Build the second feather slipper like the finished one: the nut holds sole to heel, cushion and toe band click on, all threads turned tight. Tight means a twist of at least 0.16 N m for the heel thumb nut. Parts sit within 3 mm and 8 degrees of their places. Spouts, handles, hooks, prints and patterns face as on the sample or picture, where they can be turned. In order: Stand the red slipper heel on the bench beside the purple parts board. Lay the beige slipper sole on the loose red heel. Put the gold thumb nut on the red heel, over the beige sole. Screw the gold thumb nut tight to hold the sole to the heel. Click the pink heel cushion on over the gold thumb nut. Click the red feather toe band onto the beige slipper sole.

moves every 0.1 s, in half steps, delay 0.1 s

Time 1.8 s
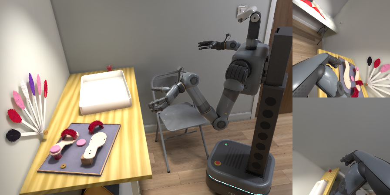C530 R606655695405507469470506595096t517487622i529606624m506607625r482607621e734687655 L501654507404520521515470594096t517513622i529394624m506393625r482393621e596715529

hold
R500496500 L500496500
R500484500e500486500 L500484500e500486500
R500470500e501468498 L500470500e503470500
R501458498e500458500 L500458500e500458500
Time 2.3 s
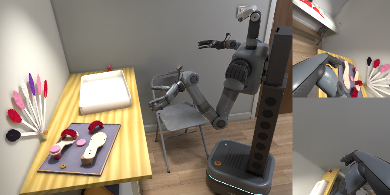C530 R606652695405507469470506595096t517487622i529606624m506607625r482607621e734686656 L501652507404520521515470594096t517513622i529394624m506393625r482393621e595713529

R500450500e499458504 L501450498e491456498
R500450500e498458506 L500450500e491456498
R500458500e499460502 L500458500e497460500
R500462500e500460500 L500462500e502462501
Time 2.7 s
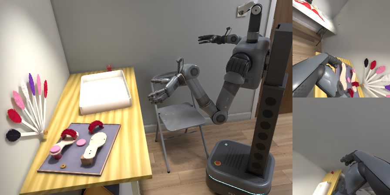C530 R606642695405508469470507595096t517487622i529606624m506607625r482607621e734676657 L501641507404520521515470594096t517513622i529394624m506393625r482393621e594704528

R500460500e500460500 L500460500e500460500
R500460500e500460500 L500460500e502460501
R500460500e500460500 L500460500e502460501
R500460500e500460500 L500460500e502460501
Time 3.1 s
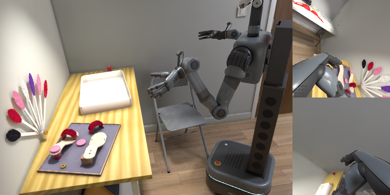C530 R606633695405507469470507595096t517487622i529606624m506607625r482607621e734668657 L501632507404520521515470594096t517513622i529394624m506393625r482393621e594695529

R500460500e500460500 L500460500e500460500
R500466500e501462496 L500466500e507462500
R500476500e502466491 L500478500e516468502
Re502482494 L500490500
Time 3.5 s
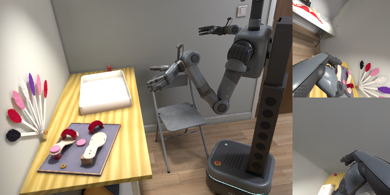C530 R606625695405507469470506595096t517487622i529606624m506607625r482607621e734659656 L501624507404520521515470594096t517513622i529394624m506393625r482393621e594686529

L500498500
hold
hold
hold
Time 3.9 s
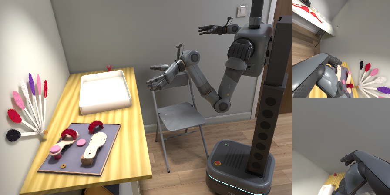C530 R606624695405507469470507595096t517487622i529606624m506607625r482607621e734656655 L501624507404520521515470594096t517513622i529394624m506393625r482393621e596684529

B499500501
B493500508
B484500521
R504498495 L506498495 B473499537
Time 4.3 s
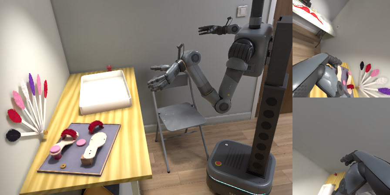C530 R606625694406508468468507595096t517487622i529606623m506607625r482607621e734657655 L503624504404520520513470594096t517513622i529394624m506393625r482393621e597684528

B463498550
R505496494 L509498492 B454497560
R502496497 B448497565
B445496569
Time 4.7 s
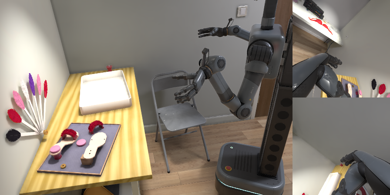C530 R603624674412508453453506588096t517487622i529606623m506607625r482607621e736657658 L533624470402520504498470595096t517513622i529394624m506393625r482393621e618684512

B443496572
L502498501 B444496571
B447497566
B451497560
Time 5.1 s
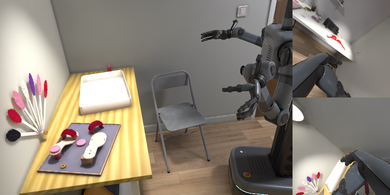C530 R606624648425507435435506576096t517487622i529606623m506607625r482607621e739657661 L583624434403520483477469592096t517513622i529394623m506393625r482393621e656684493

B458498552
B467498542
R496502502 L493500502 B477499528
B488499514
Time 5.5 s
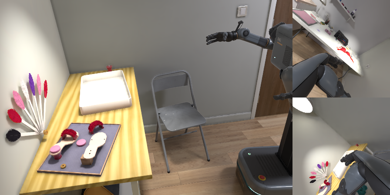C530 R612624631435507424424506565096t517487622i529606623m506607625r482607621e740657664 L622624416407520468464469588096t517513622i529394623m506393625r482393621e687684485

R495504504 L490502503
hold
hold
R503498500
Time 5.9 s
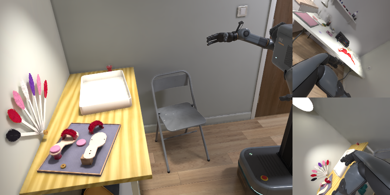C530 R612625630436508424424507564096t517487622i529606623m506607625r482607621e742657665 L623624415408520467463470588096t517513622i529394623m506393625r482393621e692684484

hold
hold
hold
hold
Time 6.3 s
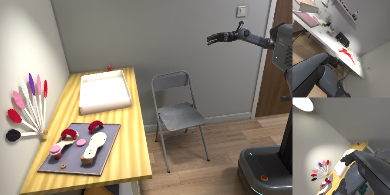C530 R613624630436507423424506564096t517487622i529606623m506607625r482607621e741656665 L624624415408520467462470588096t517513622i529394623m506393625r482393621e692684484

hold
hold
B501500500
B506500501
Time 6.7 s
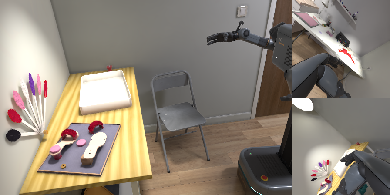C530 R612624630436507423424506564096t517487622i529606623m506607625r482607621e741656665 L624624415408520467462470587096t517513622i529394623m506393625r482393621e692684484

B513500502
B519500505
B525500508
B531501511
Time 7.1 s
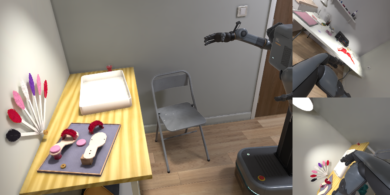C530 R606624630436507423424506564096t517487622i529606623m506607625r482607621e737656665 L617624415408520467462470588096t517513622i529394623m506393625r482393621e687684484

B537501513
B543501512
B548501511
B552501513
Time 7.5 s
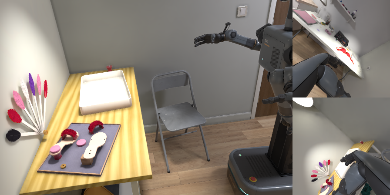C530 R587624627438507422422506562096t517487622i529606623m506607625r482607621e718656665 L604624412409520465460470586096t517513622i529394623m506393625r482393621e673684483

B556501514
B560502514
B564502514
B567502513
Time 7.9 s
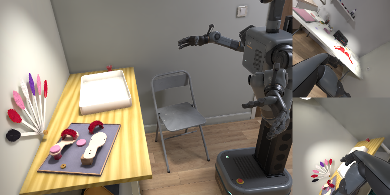C530 R559624620442507419419506559096t517487622i529606623m506607625r482607621e689656664 L585624406410520461456470585096t517513622i529394623m506393625r482393621e651684481

B569501511
B570501512
B571502513
B572502515
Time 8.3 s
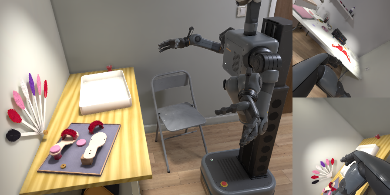C530 R526624613445507417417507555096t517487622i529606623m506607625r482607621e655656662 L560624400412520457453470583096t517513622i529394623m506393625r482393621e624684477

B572502513
B571501511
B570501511
B568501512
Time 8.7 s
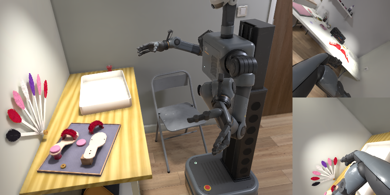C530 R492624603449508415415507552096t517487622i529606623m506607625r482607621e618656658 L536624392414520453449470581096t517513622i529394623m506393625r482393621e596684472

B565501513
B562501512
B559501511
B555501510
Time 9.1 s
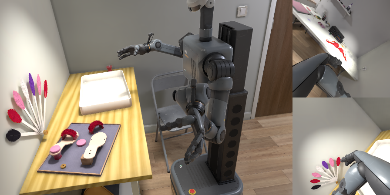C530 R462624593452508412413507548096t517487622i529606623m506607625r482607621e585656653 L514624384416520450446470579096t517513622i529394623m506393625r482393621e571684466

B551501509
B546501508
B541501507
B535501505
